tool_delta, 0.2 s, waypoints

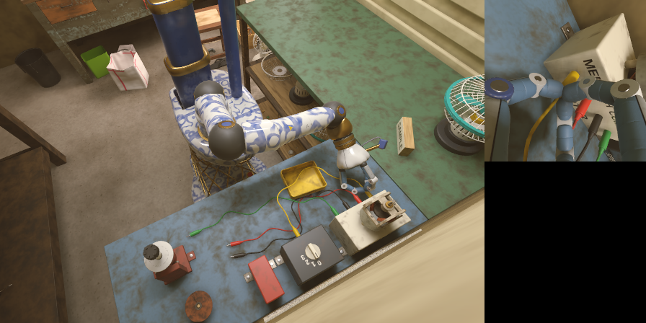R 324 728 308, 41 56 -72, -62 -41 -67, 2, tips 0 -11 133, 4 2 131, -10 5 133. Base. Camera 775, -6 86 50, 100 7 0

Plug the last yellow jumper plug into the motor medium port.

R497499499500500500498t500506497i497498498m508496496 B500500500
